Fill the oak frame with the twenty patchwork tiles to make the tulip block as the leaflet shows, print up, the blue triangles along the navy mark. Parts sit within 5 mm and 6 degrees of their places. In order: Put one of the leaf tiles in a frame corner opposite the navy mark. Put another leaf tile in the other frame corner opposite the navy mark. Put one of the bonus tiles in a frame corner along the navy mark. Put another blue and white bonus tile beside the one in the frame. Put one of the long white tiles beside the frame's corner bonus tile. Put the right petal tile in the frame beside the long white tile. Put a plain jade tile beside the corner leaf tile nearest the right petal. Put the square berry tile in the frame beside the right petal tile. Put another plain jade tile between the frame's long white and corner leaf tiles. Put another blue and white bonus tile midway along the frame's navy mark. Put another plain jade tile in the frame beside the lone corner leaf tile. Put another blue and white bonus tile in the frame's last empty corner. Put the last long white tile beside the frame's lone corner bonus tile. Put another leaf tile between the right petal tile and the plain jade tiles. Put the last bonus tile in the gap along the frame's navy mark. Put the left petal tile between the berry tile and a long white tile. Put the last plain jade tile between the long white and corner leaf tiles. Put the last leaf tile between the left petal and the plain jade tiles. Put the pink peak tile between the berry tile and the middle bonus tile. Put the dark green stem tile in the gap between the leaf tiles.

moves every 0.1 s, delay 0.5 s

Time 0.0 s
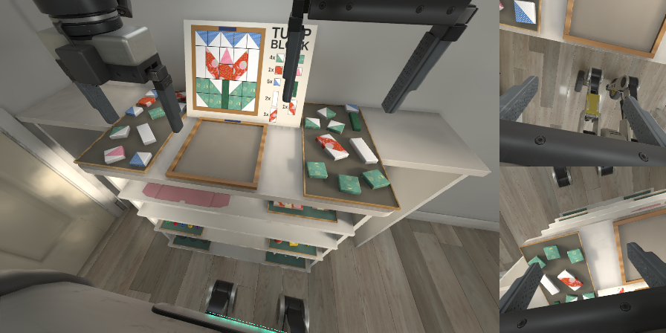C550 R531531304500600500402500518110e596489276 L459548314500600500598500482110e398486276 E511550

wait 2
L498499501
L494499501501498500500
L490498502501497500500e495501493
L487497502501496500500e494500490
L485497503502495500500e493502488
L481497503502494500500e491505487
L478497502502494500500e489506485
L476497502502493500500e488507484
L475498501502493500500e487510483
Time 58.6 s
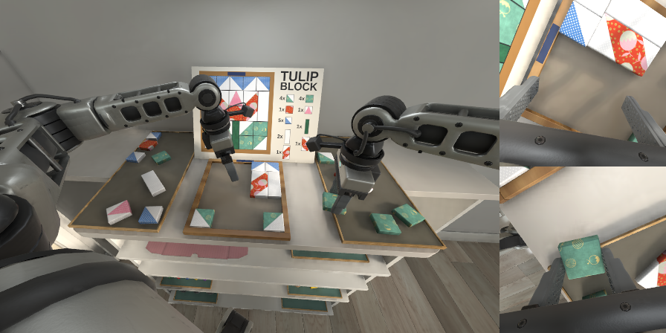C543 R553590320500600500530500595048e601524266 L487589353519598506526500404108e413542320 E529542

R467500496500525500500 L444500527500479500500
R467500495500526500500 L444500528500478500500
R467500495500526500500e475493510 L445500529501478501500
R467502496500526500500e475495509 L445501530501478501500
R468503496500526501500 L446503530500479500500
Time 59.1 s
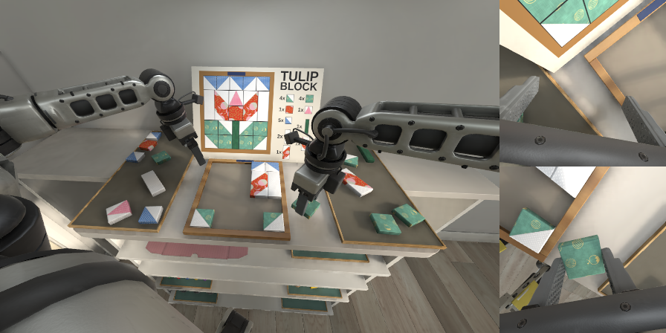C543 R535589317500600500571500570048e592522272 L456588366516598513563500422108e399536307 E529542

R469506496500525501500 L449505529500479500500
R471508496500523500500 L453507527500481501500e510504514
R477510497500518500500 L463509522500485501500e511503513
R485510498500512500500 L476507516501490501500
R493506499500506500500 L489505508501495501500
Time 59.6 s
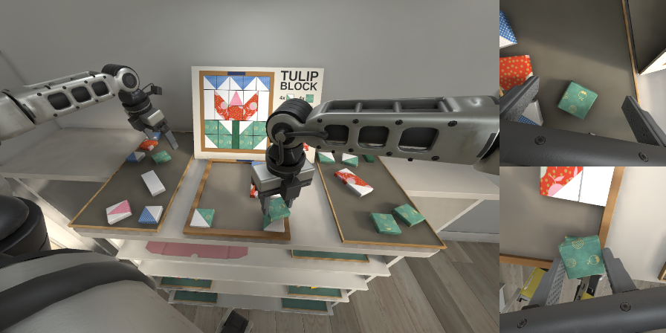C543 R517590314500600500596500529048e579520277 L426589381509598518589500454108e396534303 E529542

L497502503
L500500501
hold
R500500500 L501500500500500500460
R500501500 L501502500500500500460
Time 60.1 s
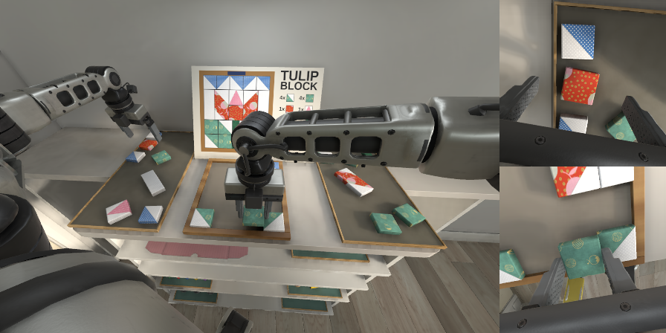C543 R505594312500600500600500496048e568521280 L406592392504598519598500480108e401536309 E529542

R500504500 L500505500500500500470
R500507500 L500506501
R500509500 L500506500
R500508499 L501505500
R501505498 L500504500
R501502498 L500506500
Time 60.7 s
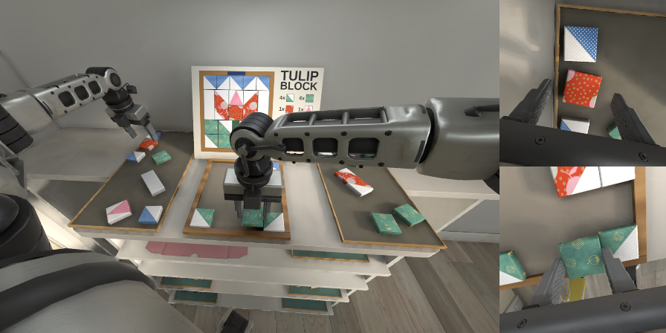C543 R505594312500600500600500496048e568522281 L405593393504598520598500481068e401537310 E529542

L500509500
L500508500
L500506500
hold
hold
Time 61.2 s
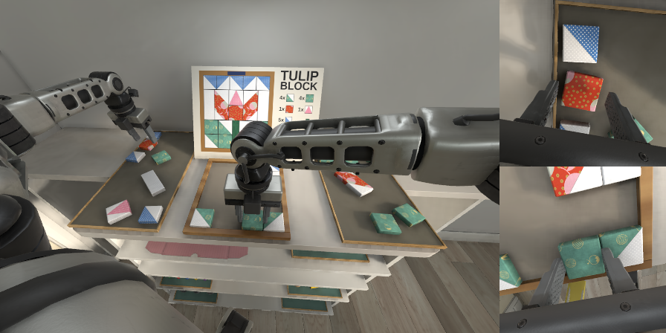C543 R505598312500600500600500496048e568524281 L405596393504598520598500481062e402537310 E529542

hold
R500500500500500500513 L500499500500500500475
hold
L500500500
R500500500
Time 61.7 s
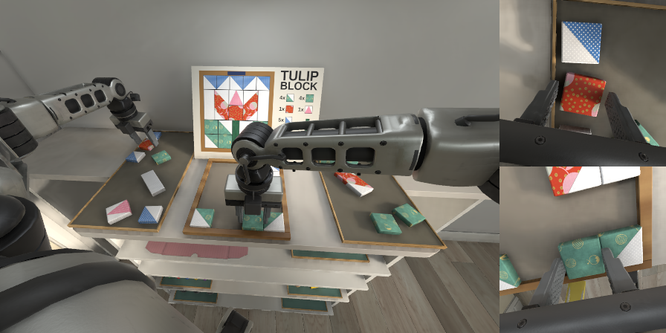C543 R505598312500600500600500496048e568523281 L405599393504598520598500481062e402538310 E529542

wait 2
R500496500 L500495500
R500490500 L500485500
R505486500500497500500 L506481497500502500500
R514485500500493500500 L516484490500507500500
R525486500500487500500 L529487483500513500500
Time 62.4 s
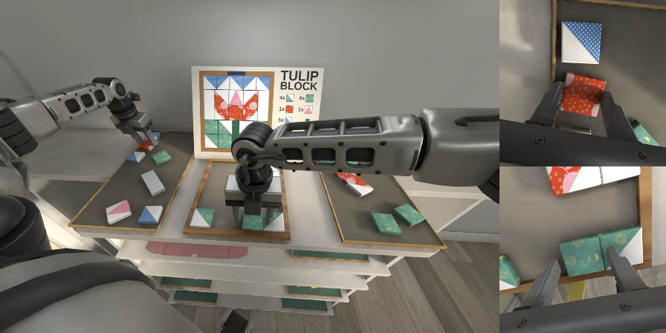C543 R505598312500600500600500496061e568524281 L405599393504598520598500481048e402538310 E529542

R536487499500480500500 L540489475500518500500
R543490499500476500500 L549492470500522500500
R547494499500474500500 L554495468499524499500
R548498499500474500500 L556498467499524499500
R549500499499473499500 L556500466499525500500
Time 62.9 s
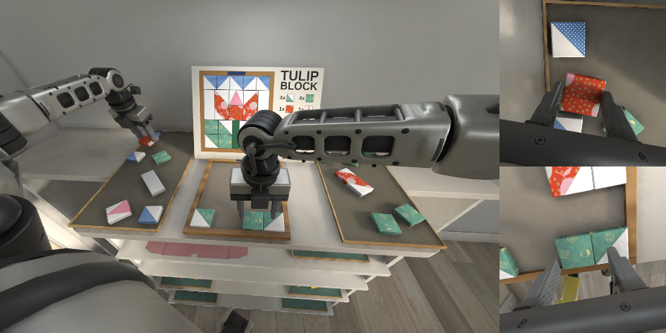C543 R509592312500600500600500503061e571521280 L410592390505598520596501474048e400537308 E529542

R549500500499473499500 L556501466499525500500
R548500500500473500500 L556501466499525499500
R549500499500473500500 L556500466500525499500
R549500499500473500500 L556500466500525500500e512504516
R548501499500473500500 L556501466499525500500
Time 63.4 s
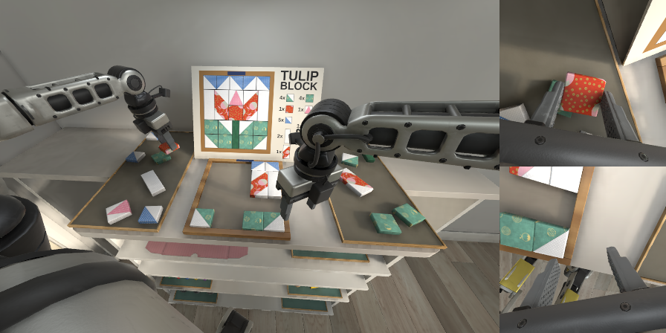C543 R534588312499600501588500547061e590519272 L438589374512598516577501437048e396534302 E529542

R549502500500473499500 L555501466499524499500
R548503500500474499500 L553504467499524499500
R545506500500475500500 L551507468500523500500
R538509499500478500500 L544510473500519500500
R529510499500484499500 L532511480500514500500
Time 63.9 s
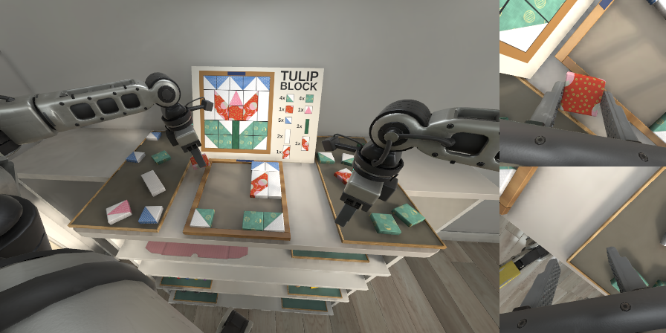C543 R560588312499600500554500584061e607522260 L468589356518598509540501408048e399536307 E529542

R517508500500490499500 L519508488500509499500
L508504495
R501500500
hold
hold
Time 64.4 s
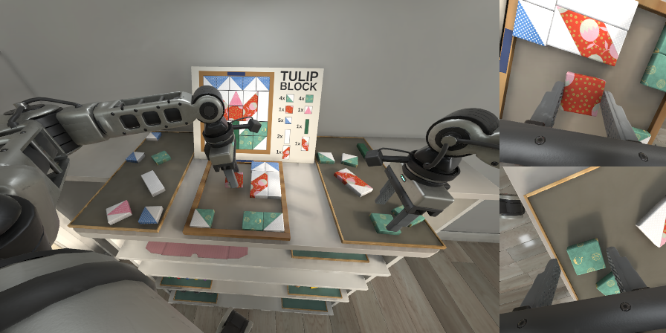C543 R583592312499600500513500599061e616525250 L495593340520598500501500400048e413543320 E529542

hold
R499505500 L499501500
R499511500 L499503500
R500514500 L500507500
R500512500e499503502 L500511501
R500509499e499501502 L501510500
R500505500 L502507500
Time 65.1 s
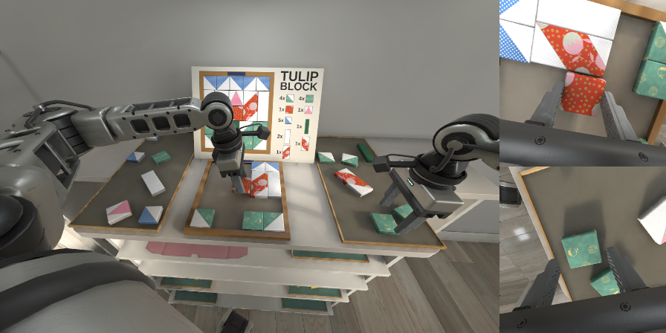C543 R586593312500600500507500600061e618526248 L498594338520598499496500400048e417545322 E529542

L502504500
R500501500
hold
hold
R500500500500500500475 L500501500500500500510
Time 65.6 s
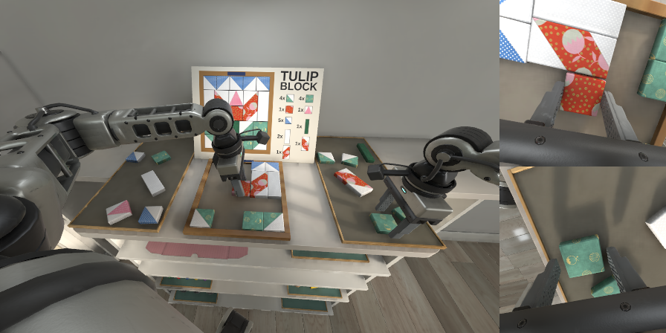C543 R586599312500600500507500600061e617528249 L498598338520598499496500400048e417546322 E529542

hold
hold
hold
hold
hold
R500498500 L500499500
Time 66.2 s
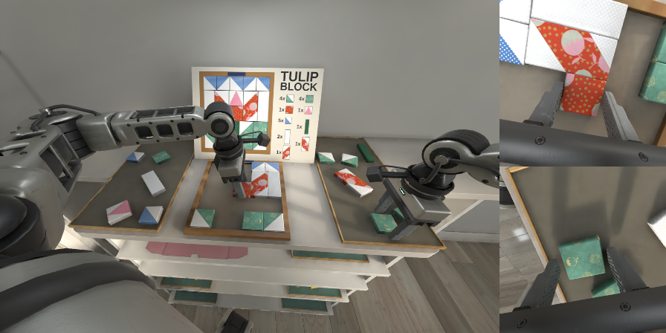C543 R586600312500600500507500600051e617529249 L498599338520598500496500400059e417546322 E529542

R500490500 L500493500
R499482500 L498486501
R492482502500495500500 L489483504500501501500
R484486503500489500500 L478484508
R474488505499482500500 L464485514500501502500
R466489507500478500500 L453487518500501503500
R461494508500475500500 L446491521500502504500
